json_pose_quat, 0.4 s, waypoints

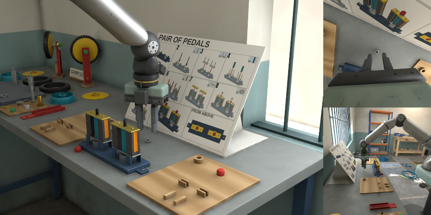R 612 -201 807, 0 0 -100, 46 -89 0, 30. Camera -54 -1015 1196, 63 71 -30, 75 -67 -1
{"arm": {"position": [0.612, -0.201, 0.807], "rotation": [0.000, -0.972, -0.236, 0.001], "gripper": 0.030}}

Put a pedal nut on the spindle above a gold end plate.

{"arm": {"position": [0.612, -0.201, 0.774], "rotation": [0.000, -0.972, -0.235, 0.000]}}
